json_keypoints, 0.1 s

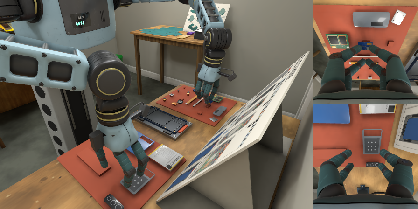R 410 -268 63, 0 1 -100, 97 -23 0, 61, tips 19 -39 131, 19 39 131, -19 39 131, -19 -39 131. L 475 170 42, -9 2 -100, -20 -98 0, 16, tips 19 15 131, 19 -17 131, -19 -6 130, -19 6 130. Base. Camera 625 -497 405, -41 76 -51, 88 47 -2
{"right": {"points": [410.1, -268.8, 183.0, 370.3, -258.8, 63.1, 449.5, -277.4, 62.9], "thumb": [18.6, -38.7, 131.1], "index": [18.6, 38.9, 131.2], "middle": [-18.6, 38.8, 131.2], "ring": [-18.6, -39.1, 131.4]}, "left": {"points": [485.9, 167.8, 161.2, 471.8, 152.6, 41.7, 479.0, 187.6, 41.7], "thumb": [18.5, 15.1, 130.8], "index": [18.6, -16.9, 130.5], "middle": [-18.6, -6.3, 130.0], "ring": [-18.6, 6.4, 130.0]}, "base": [0.0, 0.0, 0.000]}

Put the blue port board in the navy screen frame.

{"right": {"points": [410.0, -268.8, 183.0, 370.0, -258.7, 63.1, 449.6, -277.4, 62.9], "thumb": [18.6, -38.7, 131.2], "index": [18.6, 39.5, 131.6], "ring": [-18.6, -39.5, 131.4]}, "left": {"points": [485.6, 167.2, 169.6, 473.0, 159.2, 50.1, 477.2, 179.7, 50.1], "thumb": [18.5, 11.4, 128.9], "index": [18.6, -11.1, 128.6], "middle": [-18.6, -2.1, 128.1], "ring": [-18.6, 2.1, 128.1]}, "base": [-0.2, -0.1, 0.000]}
